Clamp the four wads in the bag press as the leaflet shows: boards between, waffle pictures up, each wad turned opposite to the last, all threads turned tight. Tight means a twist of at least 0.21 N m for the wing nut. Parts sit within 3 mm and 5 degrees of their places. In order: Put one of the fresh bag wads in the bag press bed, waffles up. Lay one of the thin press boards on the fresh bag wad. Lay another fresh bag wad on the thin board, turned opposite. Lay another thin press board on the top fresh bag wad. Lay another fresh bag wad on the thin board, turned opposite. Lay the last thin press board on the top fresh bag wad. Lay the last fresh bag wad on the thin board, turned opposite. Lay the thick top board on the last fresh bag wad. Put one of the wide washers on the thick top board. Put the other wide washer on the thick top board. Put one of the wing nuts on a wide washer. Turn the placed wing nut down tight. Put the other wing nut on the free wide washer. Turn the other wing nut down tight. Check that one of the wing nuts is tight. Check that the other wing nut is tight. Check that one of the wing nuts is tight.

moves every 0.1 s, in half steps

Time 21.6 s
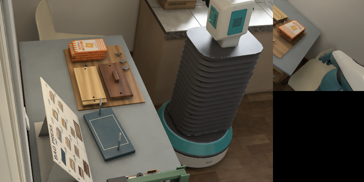C542 R520750731500600500405500467096t515488623i521606624m504606625r487607622l472604602e606673783

R503496498
B501503502
B504510507
R501496494 B508520514
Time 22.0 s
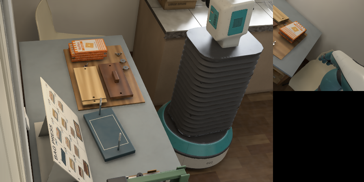C542 R520750727500600499406500466096t515488623i521606624m504606625r487607622l472604602e606672780

B513530520
B516539526
B519546532
B521552536
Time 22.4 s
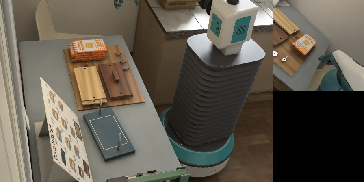C542 R517750695500600500409500458096t515488623i521606624m504606625r487607622l472604602e599672758

B523558539
B523560541
B524562542
B524562542
